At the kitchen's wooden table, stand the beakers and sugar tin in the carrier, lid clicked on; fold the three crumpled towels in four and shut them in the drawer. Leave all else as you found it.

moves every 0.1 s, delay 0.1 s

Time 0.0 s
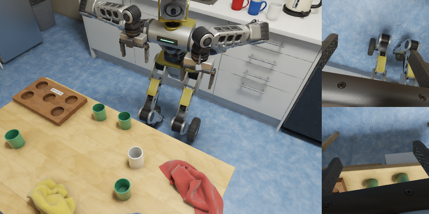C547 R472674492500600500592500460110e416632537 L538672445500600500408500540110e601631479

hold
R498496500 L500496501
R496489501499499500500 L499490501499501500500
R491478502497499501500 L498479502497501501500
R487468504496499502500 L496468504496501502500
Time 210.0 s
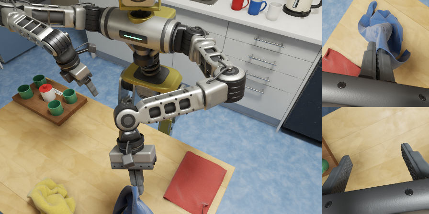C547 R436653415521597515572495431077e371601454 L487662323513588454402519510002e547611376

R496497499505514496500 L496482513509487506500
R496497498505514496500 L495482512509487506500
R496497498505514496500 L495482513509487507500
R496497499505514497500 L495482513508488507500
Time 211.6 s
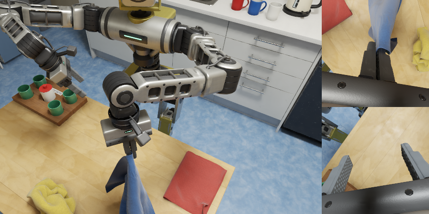C547 R432650414550586512529496404077e363607465 L482641339503600491407500464002e542604376

R500498499501508487500 L497484521509489509500
R500498499501509487500 L497484522509489509500
R499498499500509487500 L498484523509489509500
R499498499500509487500 L497485523510489509500
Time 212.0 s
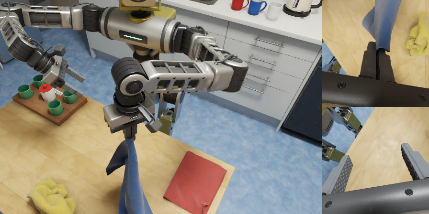C547 R432649413569572503514492401077e359613474 L481633350489599506415493447002e547604378

R499498499500508488500 L497485523510490509500e514498504
R498497498500508488500 L497485523509490509500
R498497498500509487500 L497484523509489509500
R498498499501509487500 L498484523509489509500
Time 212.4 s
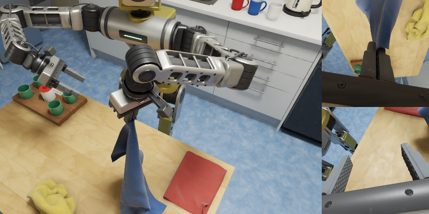C547 R431648412580560495501490400077e357617480 L480628358476596515424491435002e552603379

R498497499501508487500 L497483522509490509500
R498497498500508487500 L497483522509490509500
R498497498500509487500 L497484522509490509500
R498497498500509488500 L497484521509490509500
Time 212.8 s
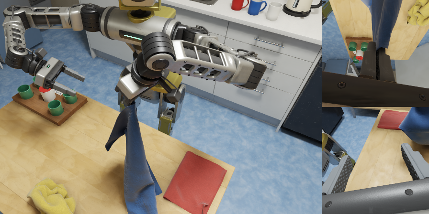C547 R430647412589543484486492401077e356622487 L479620368461589523437492423002e559604381

R498497498500508488500 L497485520509490509500
R498498498500508489500 L497486519508491509500
R498498499500507490500 L498487517507492508500
R498498499500506491500 L498488515507493506500
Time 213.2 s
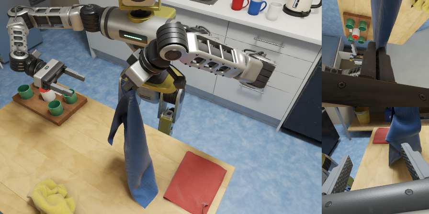C547 R429645411592526471472496404077e356626495 L478613378445579527451495413002e567606384

R497498499500505492500 L498490512506494505500
R498498499500504494500 L499492510505495505500
R499499499500503495500 L500493508503495504500
R499499500500502496500 L499495506502497502500
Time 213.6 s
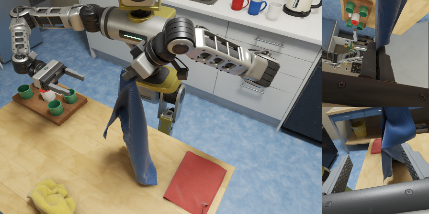C547 R429645411592517466466498406077e356627498 L477610382438573528458499409002e570607385

L499496504502498502500
R500500500500501499500 L499498503
hold
R500500500 L500499500
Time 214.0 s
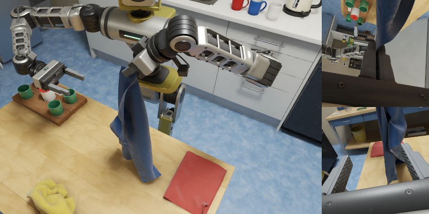C547 R428644411592514464464499407077e356628499 L477609384435571528460500408002e571607386

hold
hold
hold
hold
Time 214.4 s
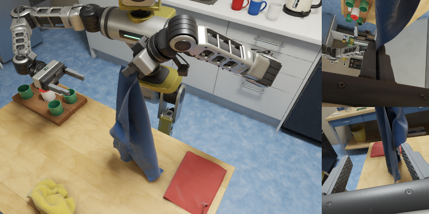C547 R428644411592514464464499407077e356628499 L477608384435571528460500408002e571607386

hold
hold
hold
hold
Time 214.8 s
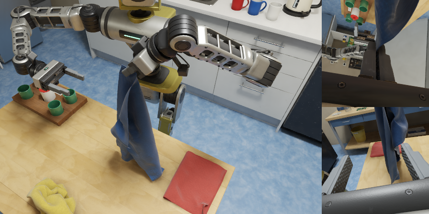C547 R428644411592514464464499407077e356628499 L477608384435571528460500408002e571607386

hold
hold
hold
hold
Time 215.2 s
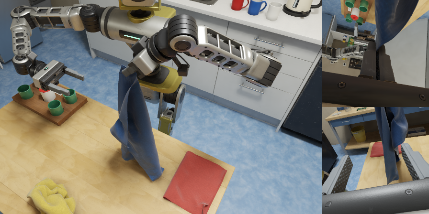C547 R428644411592514464464499407077e356628499 L477608384435571528460500408002e571607386

hold
hold
hold
hold
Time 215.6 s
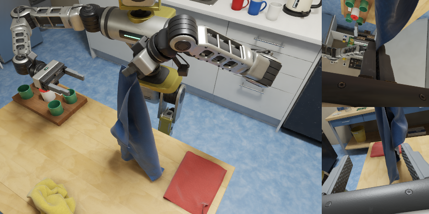C547 R428644411592514464464499407077e356628499 L477608384435571528460500408002e571607386

hold
hold
hold
R500500500500500499478 L500500500500499500500
L500499500500498499500
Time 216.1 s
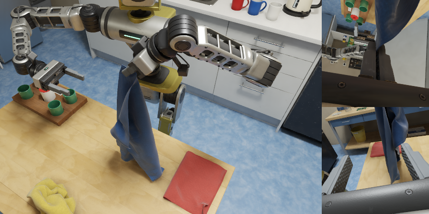C547 R428644411592514464464499407077e356628499 L477608384435571528460500408002e571607386

L500498499500496499500
L500498499501495499500
R501499500 L501498499501494498500
L501497498500492497500
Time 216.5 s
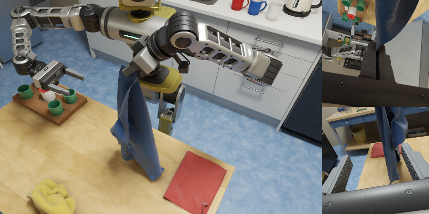C547 R428644411592513464464500407077e356628499 L477608384435572525465501406002e572606387

R501499500 L501496498500491496500
L500496498501489496500e501490504
R501499500500501500500 L501495497501487496500
R501499500 L502494497500486496500
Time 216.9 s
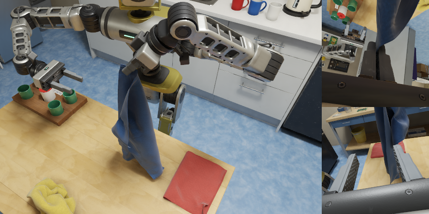C547 R429644411592513464464500407055e356628499 L477606383436575516480503402002e572603388

R501499500500500499500 L502494497500484495500
R501499499500500499500 L501494496501483494500
R502499499 L502494496501482493500
L502493496501481493500
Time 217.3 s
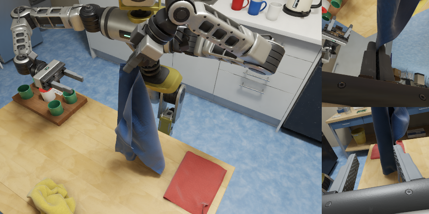C547 R429644410592513463463500407055e356628499 L478603381441580501505505400002e571599389

R501499500499501499500 L503493496501481493500
R501499500 L503492496501482494500
R502499500 L503492497501481494500
R502499500 L503493497500481493500e490480506
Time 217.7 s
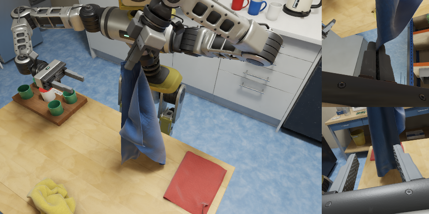C547 R430643410592512462462500407055e356628499 L479600379452587485537504407002e567590391

R502499500500500499500 L503493497500481493500e489480507
R501499500e500497500 L503493497501481494500e489483505
R501499500 L503494497503482495500e489486504
R501499499500501500500 L503496497504482496500e490487504
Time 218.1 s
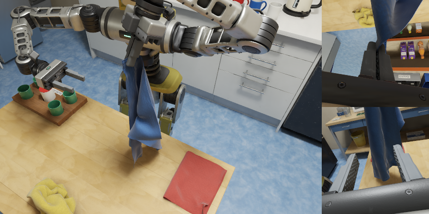C547 R431643410592511462462500407055e356628499 L480597378465590476559501419002e563584393

R502499499500501499500 L503497498504481497500
L503497498504481498500
R502499500 L503497498505481499500
L502497498505481499500
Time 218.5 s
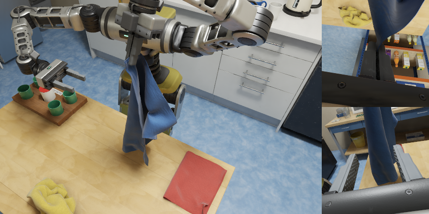C547 R431642410592510461461500408055e356628498 L482596377476593473579503439002e559579394

R502499500499501499500 L502498499505481498500
R501499500 L502498499505482498500
L502498499503489499500
hold
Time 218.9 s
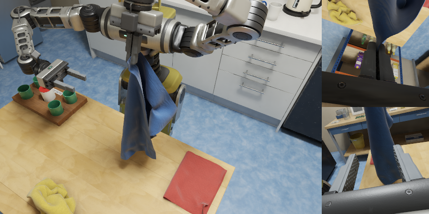C547 R432642410591509461460500408055e356628499 L483595376485596475593505463002e555575396

L500500500
hold
hold
hold
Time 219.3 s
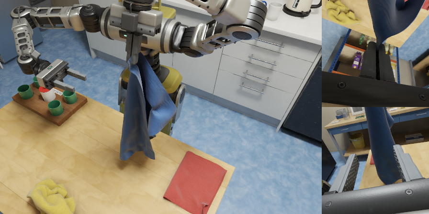C547 R432642410591509461460500408055e356628499 L483595376485596475593504463002e555575396

R501499500 L501499499502491499500
R502499500 L502498499504483498500
R502499500500500499500 L502497499505481498500e492486510
R501499500 L503497499505481498500
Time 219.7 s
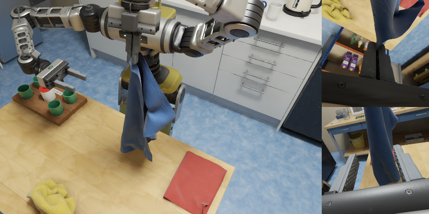C547 R433642410591508460460500408055e356628498 L483594376492597478598504482002e552572398

R501499500 L503496500505481499500
R502499499500501500500 L502498499505481498500e490493505
L502498499505481498500
R501499500499501499500 L502497500505481499500
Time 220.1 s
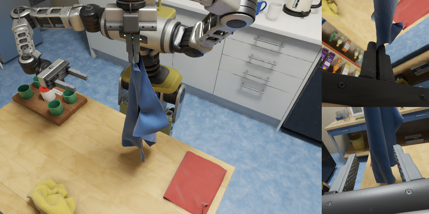C547 R433641410591508460460500408055e356628498 L484593376500599483600502508002e549569400

R501498500 L502498500503481500500
R502499500 L501499499502480501500
R502499500500500499500 L500499499502480501500
L500499500502481501500
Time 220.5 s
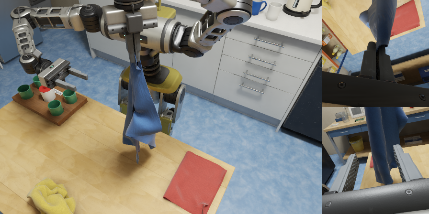C547 R434641410591507459459500409055e356628498 L485592375503599488593501537002e546567401

R501499500 L500499500501481502500
R502498500500501500500 L501499500501480502500
R502498500500501499500 L501500500502480502500
R501499500 L500500500502480502500
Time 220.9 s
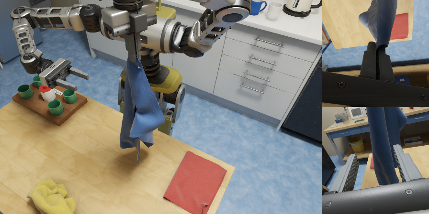C547 R435640410591506458458500409055e356628498 L485592375504600492578502563002e545566402

R501499499 L500499499502481502500
R502499499 L500499500502481502500e499496505
R502499500499501500500 L500499500501481501500
R501499500499501499500 L500499500501481501500
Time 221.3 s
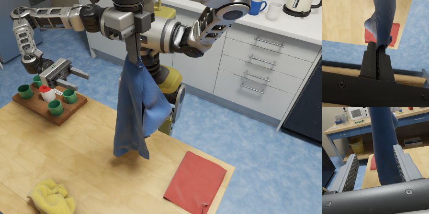C547 R435640409591505458458500409055e356628498 L485592375503600496553502585002e545565404

R500499500 L500499500501483502500
R501499500 L500499499501485502500
R502499500 L501500499501486501500
L500500500502487501500
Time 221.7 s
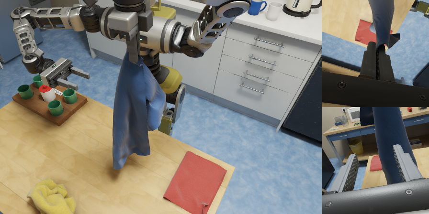C547 R436639409590504457457500410055e356628498 L485591375502600498534501594002e545564404

R501500500500500499500 L500499500501489501500
L500499500501491501500
L500500500501493501500
R500499500 L500500500500495501500
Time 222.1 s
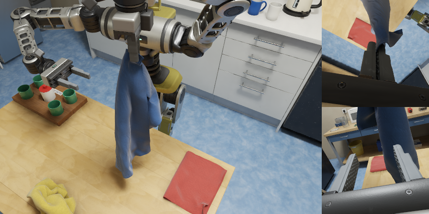C547 R436639409590503457457500410055e356629498 L485591375500600500519500598002e545564405

L500500500500497500500
L500500500500498500500
hold
hold
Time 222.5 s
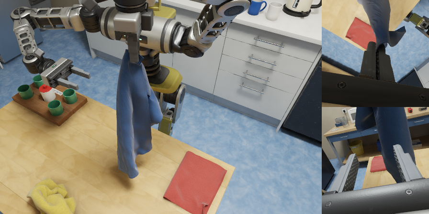C547 R436639409590503457457500410055e356629498 L485591375500600500514500599002e545564405

hold
hold
hold
hold
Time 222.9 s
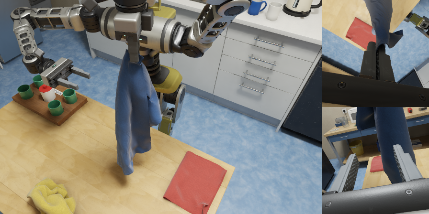C547 R436639409590503457457500410055e356629498 L485591375500600500515500599002e545564405

hold
hold
hold
hold
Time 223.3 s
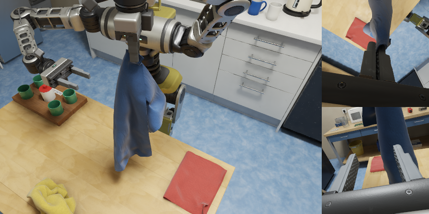C547 R436639409590503457457500410055e356629498 L485591375500600500515500599002e545564405

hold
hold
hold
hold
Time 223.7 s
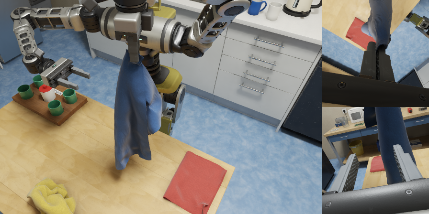C547 R436639409590503457457500410055e356629498 L485591375500600500515500599002e545564405

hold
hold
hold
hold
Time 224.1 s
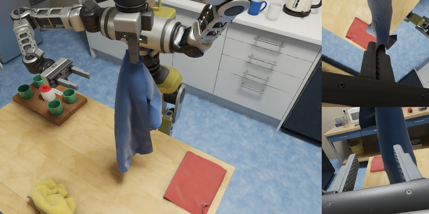C547 R436639409590503457457500410055e356629498 L485591375500600500515500599002e545564405

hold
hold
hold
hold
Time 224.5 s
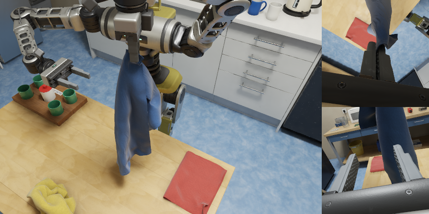C547 R436639409590503457457500410055e356629498 L485591375500600500515500599002e545564405

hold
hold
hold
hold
